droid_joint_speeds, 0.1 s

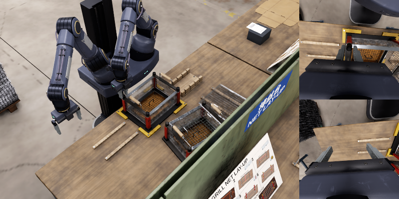R joints 23 8 -31 91 -8 66 -51, 286 -560 219, 0 0 -100, 0 100 0, 110. L joints -72 56 -15 82 4 61 59, 289 -220 158, -1 -1 -100, 0 100 -1, 26. Torso joints 531. Base. Camera 1244 -926 1430, -48 46 -75, 71 70 -4

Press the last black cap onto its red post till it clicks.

[0.00, 0.00, 0.00, 0.00, 0.00, 0.00, 0.00, 0.00, -0.02, -0.02, -0.02, -0.09, -0.03, 0.14, 0.02, 0.77, 0.000, 0.000, 0.000, 0.00]
